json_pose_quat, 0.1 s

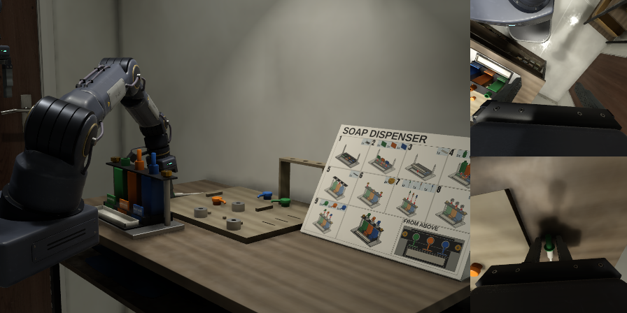R 682 -85 802, 16 -10 -98, 53 85 0, 30. L 311 231 1123, 0 0 -100, 0 100 0, 110. Base. Camera -790 -903 1192, 92 37 -16, 37 -93 0
{"right": {"position": [0.682, -0.085, 0.802], "rotation": [0.093, 0.276, 0.956, -0.028], "gripper": 0.030}, "left": {"position": [0.311, 0.231, 1.123], "rotation": [0.001, 0.000, -1.000, 0.000], "gripper": 0.110}, "base": [0.000, 0.000, 0.000]}

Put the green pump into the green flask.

{"right": {"position": [0.683, -0.086, 0.796]}, "left": {"rotation": [0.000, 0.000, -1.000, 0.000]}, "base": [0.000, 0.000, 0.001]}
